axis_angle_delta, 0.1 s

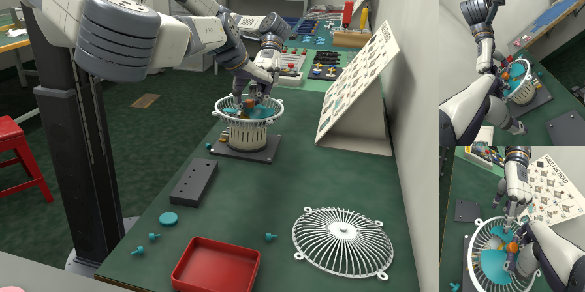R 434 0 110, 1 0 -100, 61 79 0, 9, tips 17 30 106, 18 63 108, 6 45 63, -10 42 56, -22 41 51. L 429 97 100, 2 -28 -96, -4 96 -28, 61, tips 15 6 125, 14 -97 126, 6 -43 74, -10 -41 66, -21 -39 60. Base. Camera 628 -820 459, -28 83 -48, 95 32 0

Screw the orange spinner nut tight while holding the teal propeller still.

right position: 0.3 -0.1 -0.2; rotation: 0.01 -0.02 -1.00 23.8; gripper: 0.0; thumb: 0.0 0.4 -0.2; index: 0.1 -0.6 -0.2; middle: 0.0 -0.1 0.1; ring: -0.1 0.0 0.0; little: 0.0 0.0 0.0
left position: -0.2 -0.1 -0.7; rotation: 0.90 0.26 -0.35 1.4; gripper: 5.9; thumb: 0.0 0.0 0.0; index: 0.4 0.0 0.0; middle: 0.0 -0.1 0.1; ring: 0.0 0.0 0.0; little: 0.0 0.0 0.0
base: 0.0 0.0 0.0
